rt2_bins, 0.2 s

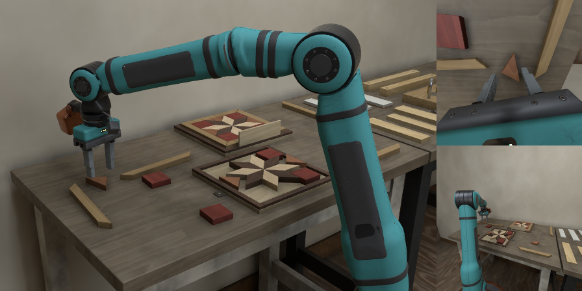R 632 422 45, 0 0 -100, -34 94 0, 52. Base. Camera -562 841 615, 78 -50 -38, -54 -84 0

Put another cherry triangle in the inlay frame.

0 128 129 117 128 128 128 135 128 128 128
